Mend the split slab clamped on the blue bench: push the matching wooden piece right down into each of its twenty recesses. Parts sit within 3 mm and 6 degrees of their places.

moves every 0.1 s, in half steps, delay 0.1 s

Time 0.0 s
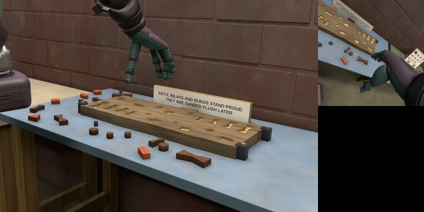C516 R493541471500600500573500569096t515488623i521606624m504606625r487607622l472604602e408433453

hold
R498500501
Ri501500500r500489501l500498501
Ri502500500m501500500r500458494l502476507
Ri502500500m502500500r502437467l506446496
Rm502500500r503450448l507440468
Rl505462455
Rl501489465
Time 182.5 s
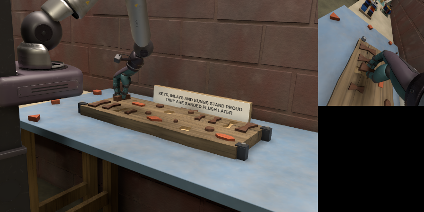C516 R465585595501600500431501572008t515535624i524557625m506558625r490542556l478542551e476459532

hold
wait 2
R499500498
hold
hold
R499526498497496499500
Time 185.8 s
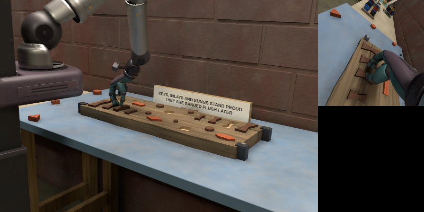C516 R461594599500600500428500569019t515530624i523564626m507564625r490540563l478540559e480467538

R499536496r500500502
Rr500500502
R497534497t501499502
hold
Rt501498503
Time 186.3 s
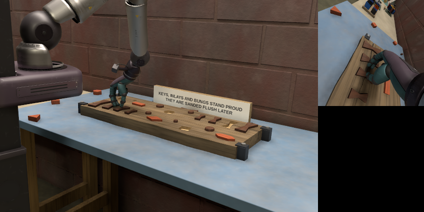C516 R462595598502600499428502569017t515531623i523564626m507564625r490540566l478539559e479467539

hold
R490516497t501483502i500512500m499512500
R482486496504496505500t501481502
R456470490504488505500t502479502e484474491
R424468482503478503500t503482501e477470500
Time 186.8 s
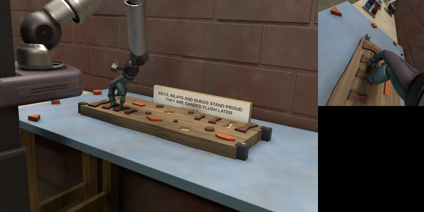C516 R460594599502600499427502568039t514519625i523572625m506574625r490540566l478539559e478465538

R392474475503468501500t500499499
R371490474501464502500t499506499
R366496474501462502500t499507499
R364500474500462500500t500504499
R364498473500462500500
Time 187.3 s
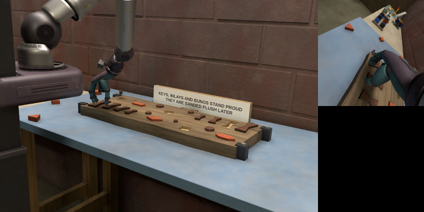C516 R437590594500600500414500551044t515516625i523576626m506576625r490540566l478539559e473462542

R364498473500462500500t500501500
R364498473500462500500e455502560
R364500473500462500500e448502564
R364500473500462500500e440504567
R366500472501462502500e437508568
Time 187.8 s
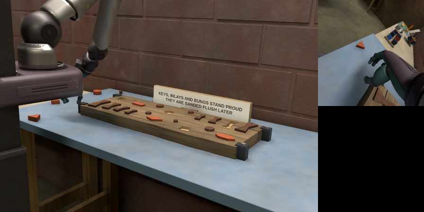C516 R409590589501600500403501525043t515518624i523576626m506576625r490540566l478539559e464462554

R366500472501462502500e428508569
R370500472501460502500e421508567
R386518476500466500500e429526571
R411548482500476500500e453556573
R444576485500486500500e482582572
